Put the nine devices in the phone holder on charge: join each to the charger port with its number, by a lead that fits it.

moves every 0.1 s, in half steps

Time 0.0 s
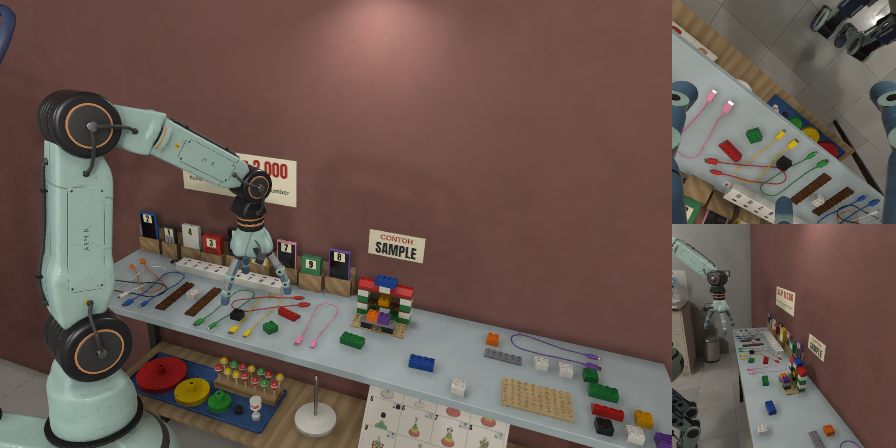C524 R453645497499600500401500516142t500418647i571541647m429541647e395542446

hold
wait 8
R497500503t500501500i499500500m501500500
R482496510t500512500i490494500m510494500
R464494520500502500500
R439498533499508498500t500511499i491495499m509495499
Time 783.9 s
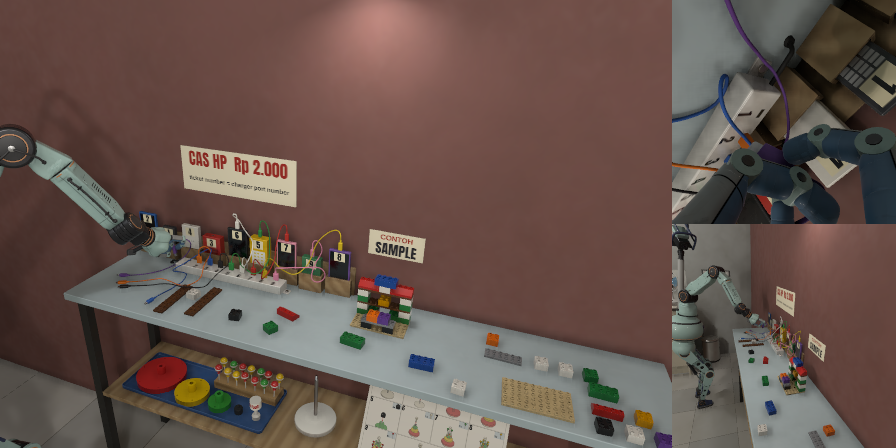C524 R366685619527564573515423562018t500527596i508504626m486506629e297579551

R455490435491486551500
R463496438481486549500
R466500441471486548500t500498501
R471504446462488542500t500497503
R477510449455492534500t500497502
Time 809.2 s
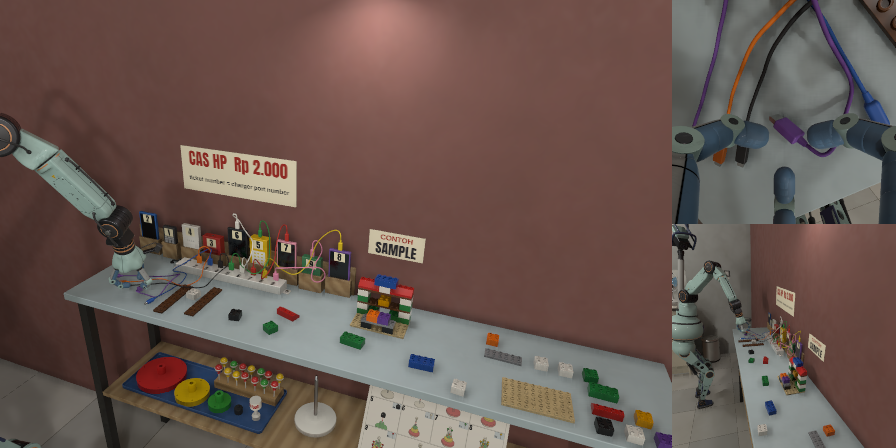C524 R347699585501596529497529404035t500479636i524514632m476514633e293572547

Rt500509499
Rt500509499
Rt500509498
Rt500509498
Rt500509497
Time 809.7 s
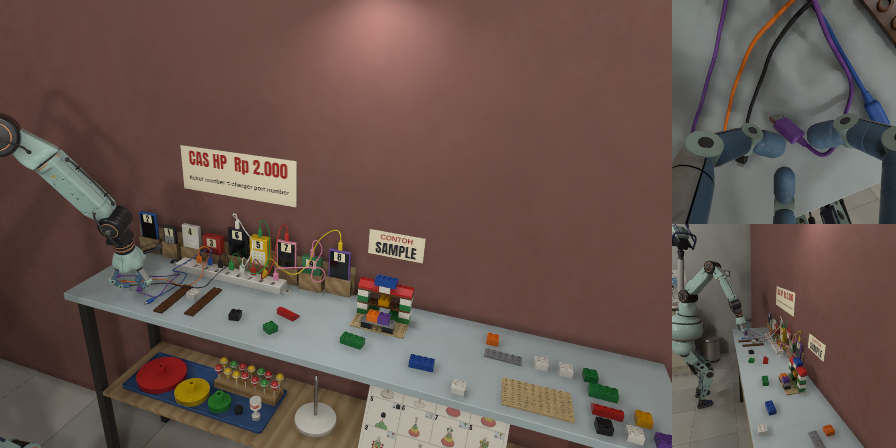C524 R347699585501596529497529404025t500494634i524514632m476514633e293572547

Rt500509497
Rt500509496
Rt500509496
R500500502t500508496
R500502510498494500500t500506498
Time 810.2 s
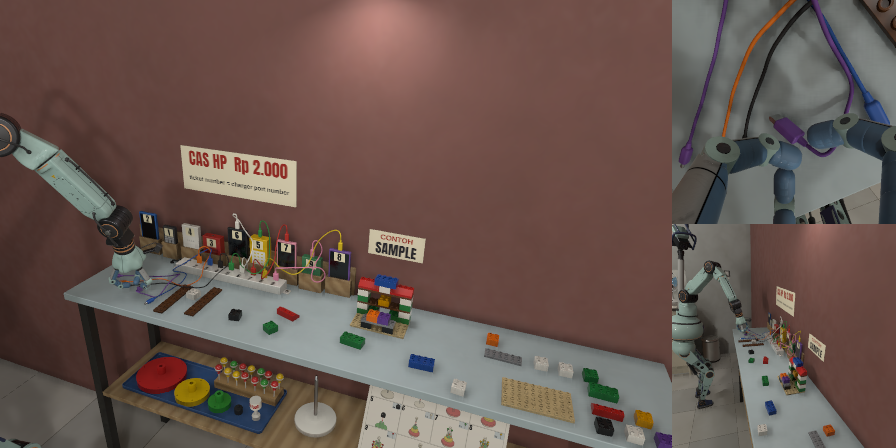C524 R347699585501596529497529404026t500507628i524514632m476514633e293572547

R501506518494490501500
R501510516494492501500
R500514510t500500501
R501514504
R502514502
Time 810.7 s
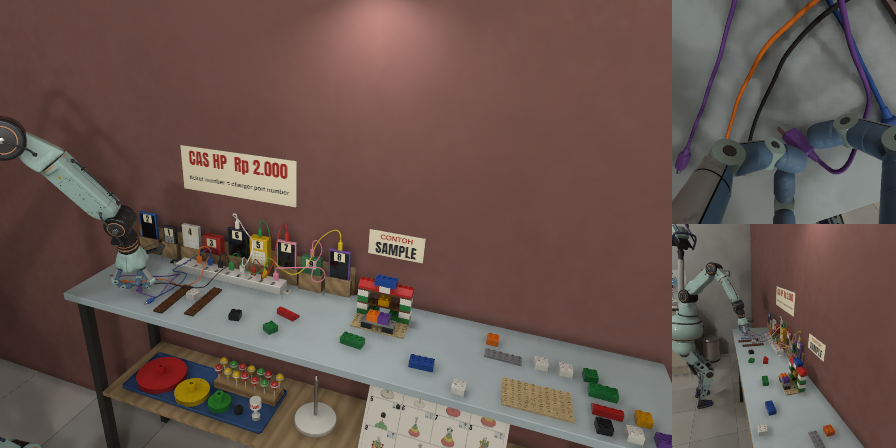C524 R348701588500597525502525403028t500510628i524514632m476514633e295575549

R500514500
R500512498
R500510498
R502506500
R500506500t500499499
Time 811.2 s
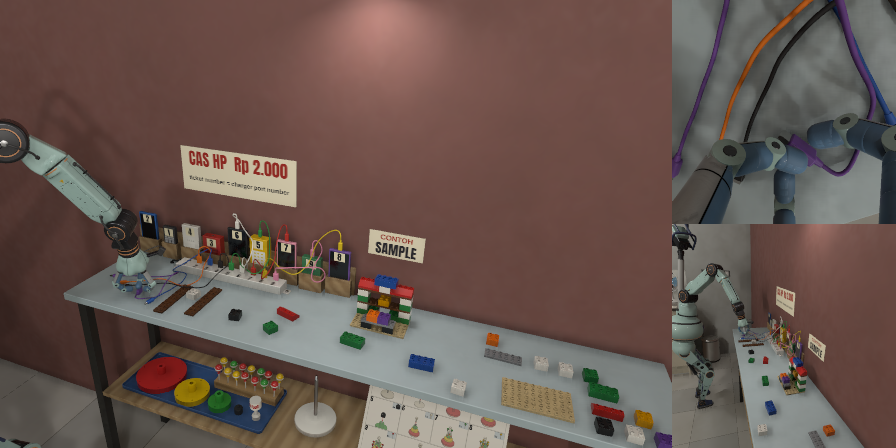C524 R348704588500597525502525403028t500511627i524514632m476514633e296577550

Rt500498500
Rt500497500
R500502500
hold
R504502501t500500501
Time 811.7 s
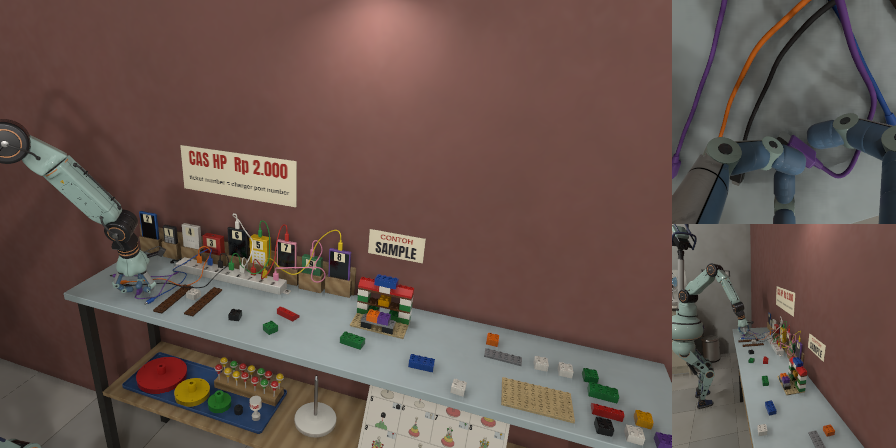C524 R348704588500597525502525403027t500509625i524514632m476514633e296577550

R506502499t500501501
R508502499t500503501
R508502499t500503501
R506502499t500502502
Rt500500503
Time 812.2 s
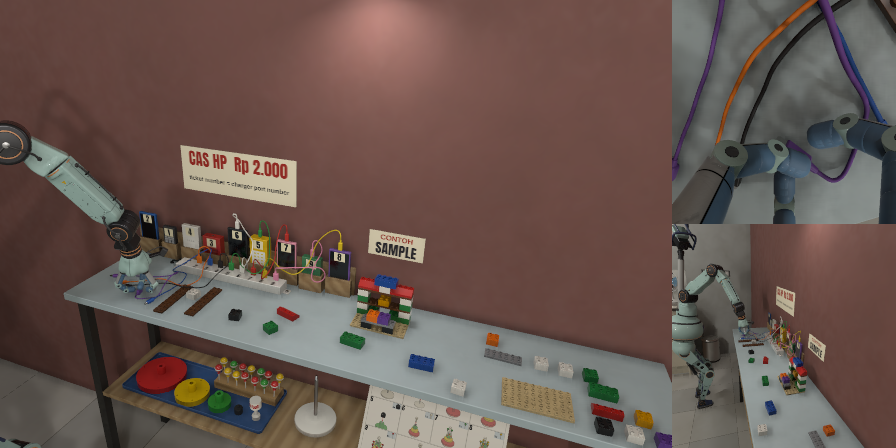C524 R349704588500597525502525403030t500513625i524514632m476514633e297578550

Rt500497504
Rt500494505
Rt500493505
R500502500t500493504
R496498499t500493504
R492496497
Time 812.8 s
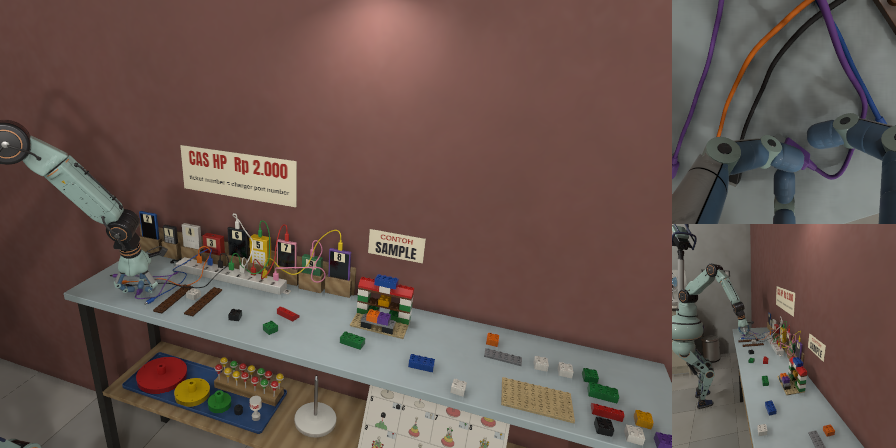C524 R349704587500597525502525403025t500507628i524514632m476514633e296577549

R487498495t500498501
R485500495t500504498
R490504498t500509495
R500504500t500509495
R506504499t500505497
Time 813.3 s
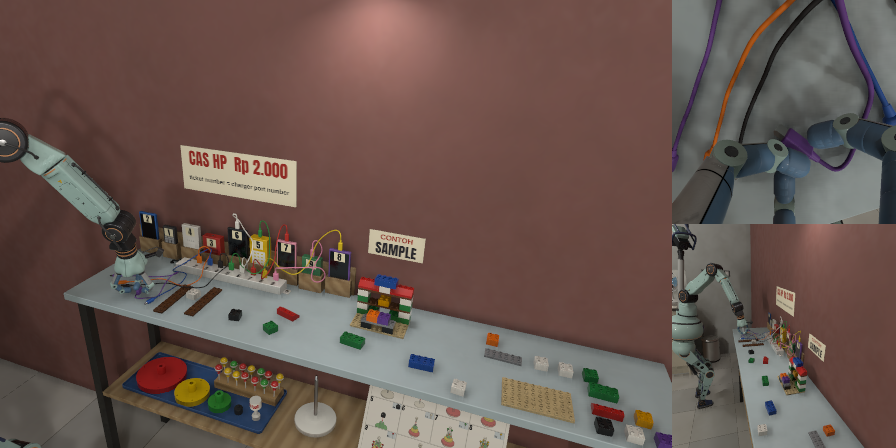C524 R347704587500597526502526403030t500514624i524514632m476514633e295576549

R510502500t500500501
R512500500t500497504
R510498500t500496504
R506500501t500494505
Rt500493504
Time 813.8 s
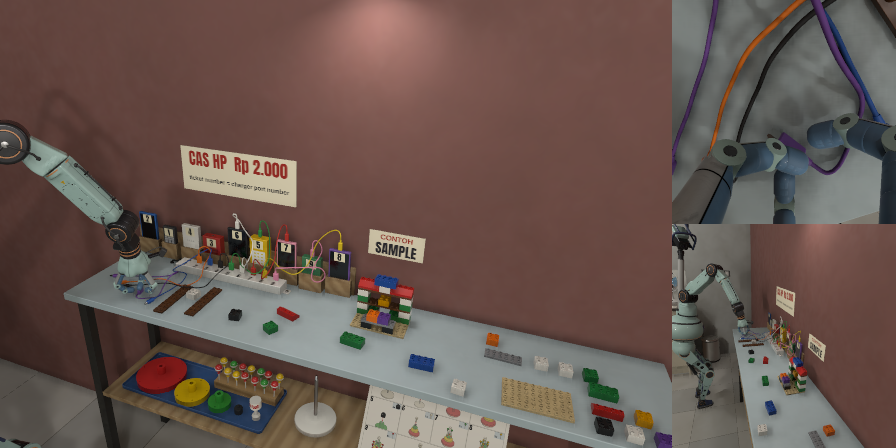C524 R349704587500597526502526403028t500511627i524514632m476514633e297577549

hold
R500502500t500495502
Rt500498500
Rt500501499
Rt500505497
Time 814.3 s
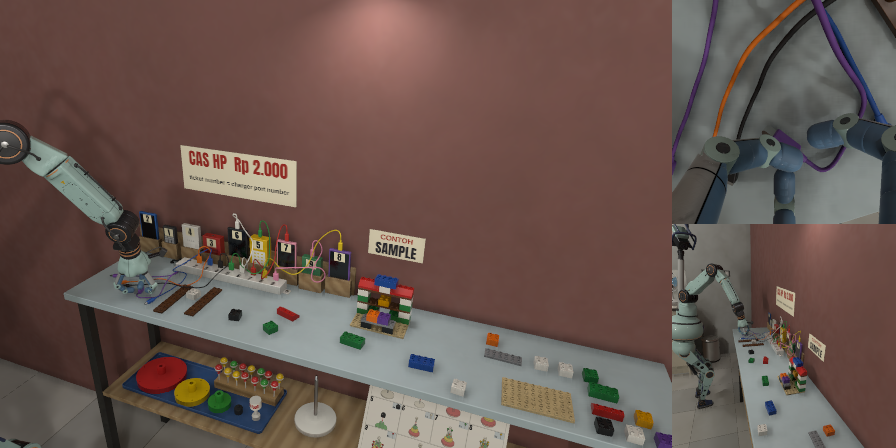C524 R349704587500597526502526403026t500507627i524514632m476514633e297577549

R500496502t500478505i494496500m506496500
R500484502t500466506
R500478502t500475505
R500486502t500488501i497498500
Rt500499500
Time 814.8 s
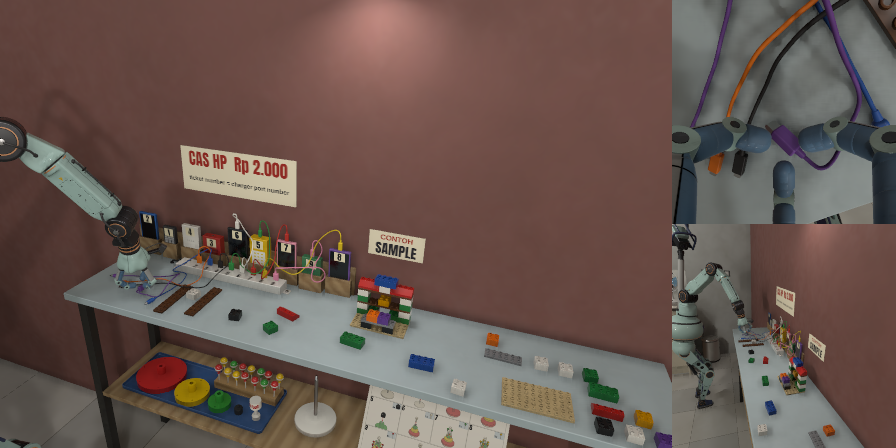C524 R349701587500597526502526403025t500480632i518510632m482510633e295576549

hold
hold
Rt500503502
Rt500504504
Rt500507501
Rt500512495
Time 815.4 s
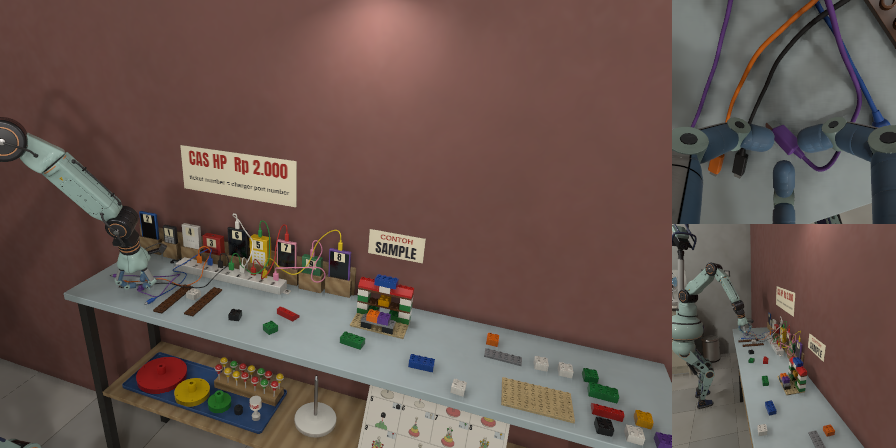C524 R349701587500597526502526403022t500484635i517510632m482510633e295576549

Rt500512494
Rt500511494
Rt500511493
Rt500511493
Rt500510492
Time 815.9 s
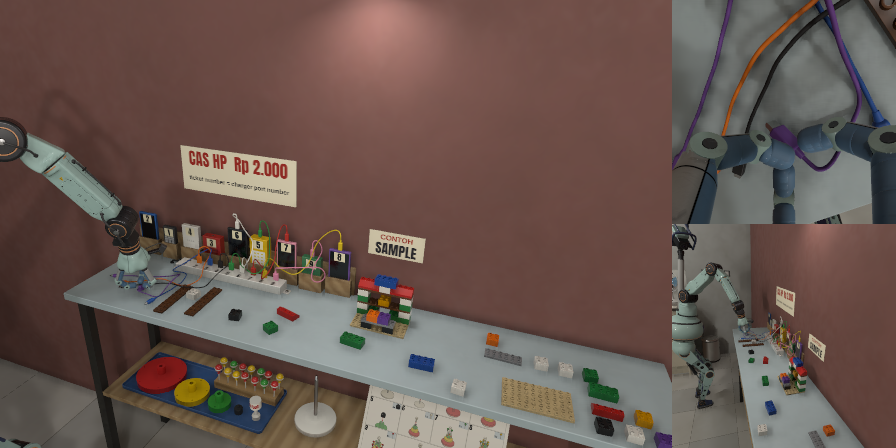C524 R349701587500597526502526403012t500502625i517510632m482510633e295576549

Rt500510492
Rt500509491
Rt500509491
Rt500508493
Rt500508491
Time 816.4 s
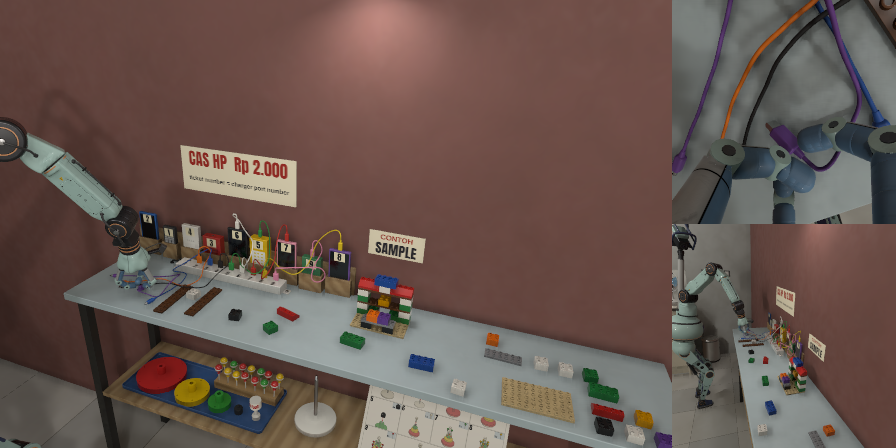C524 R349701587500597526502526403022t500516612i517510632m482510633e295576549

Rt500507491
Rt500507491
Rt500506492
Rt500505494
Rt500503497
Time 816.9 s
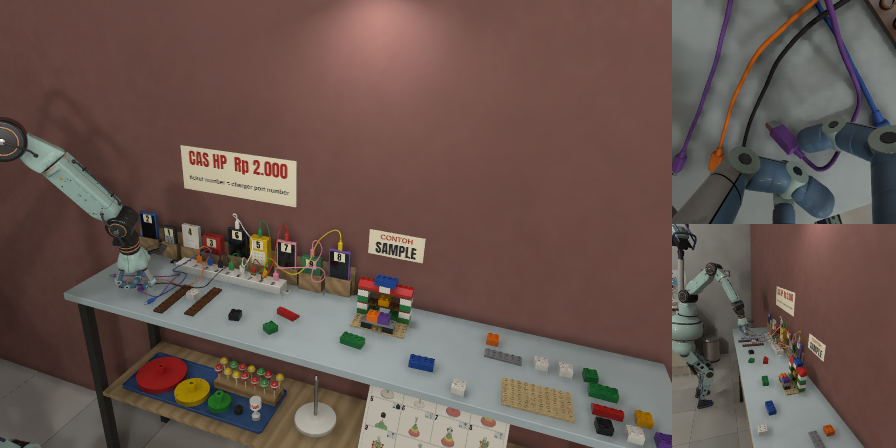C524 R349701587500597526502526403028t500526600i517510632m482510633e295576549

Rt500502500
hold
Rt500501502
hold
Rt500499498
Rt500499499
R500502500t500499498
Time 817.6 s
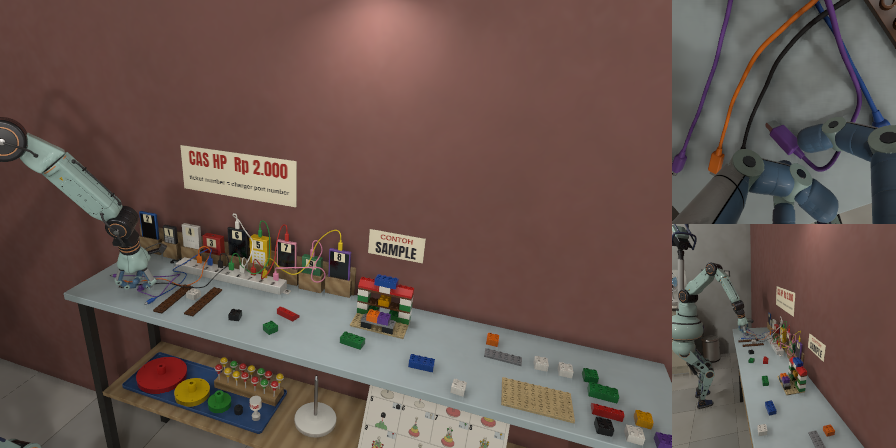C524 R349701587500597526502526403029t500527599i517510632m482510633e295576549

R500512502500502500500
R499522504500504500500
R499524506500506500500t500500501
R499520506
R498514502t500501502
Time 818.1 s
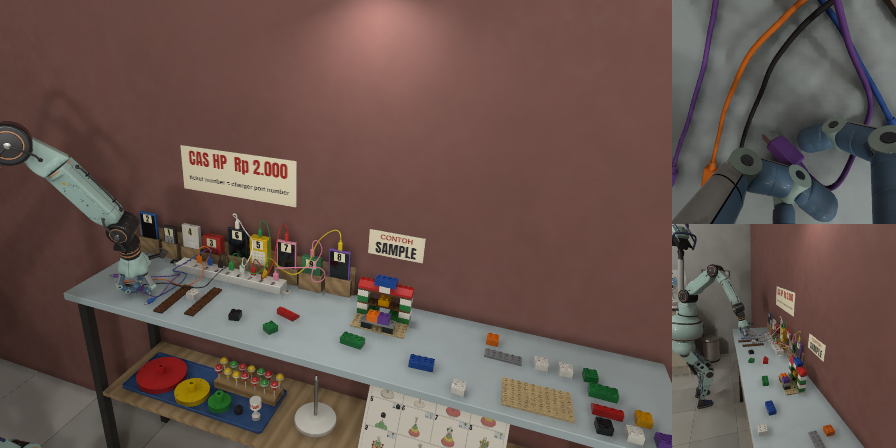C524 R349706588500597525499525403029t500527600i517510632m482510633e297578550

Rt500501502
hold
Rt500499498
Rt500499499
Rt500499498i496498501m504498501
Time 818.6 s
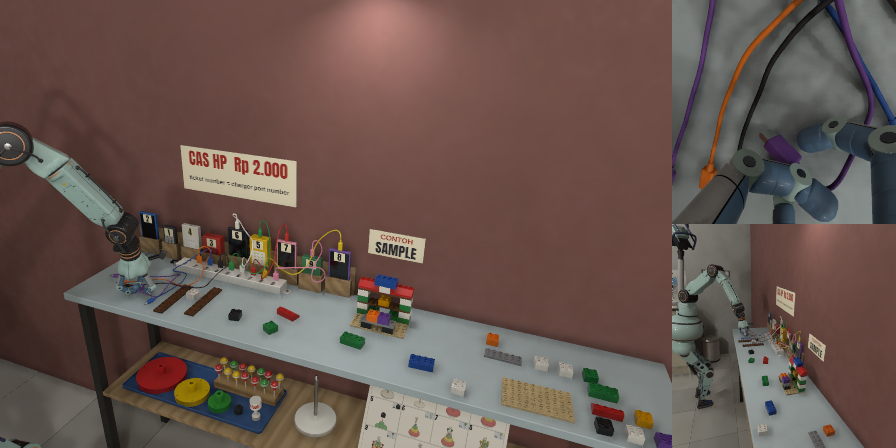C524 R349706588500597526499526403029t500527600i517510632m482510633e297579550

Ri494496497m507496497
Ri493496495m507496495
Ri493496495m507496495
Rt500501501i493496495m507496495
Rt500501502i493496495m507496495
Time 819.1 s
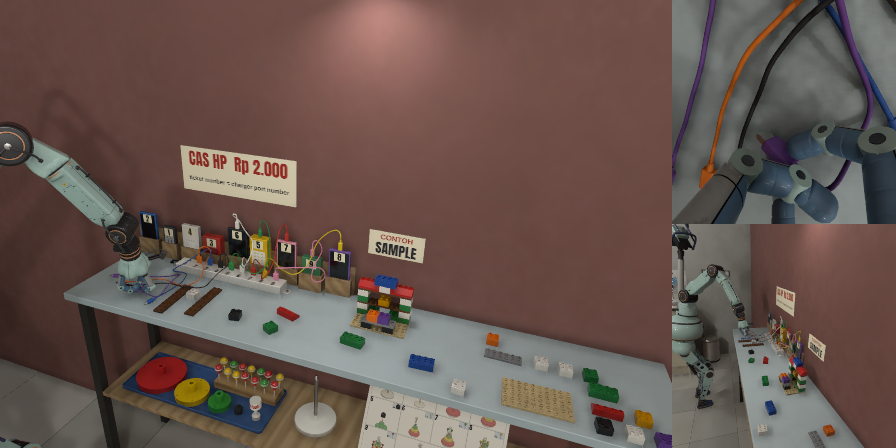C524 R349706588500597526499526403018t500528599i511505629m489505629e297579550

Ri493497494m507497494
Rt500498500m507498495
Rt500496503
hold
Rt500496503i493499495
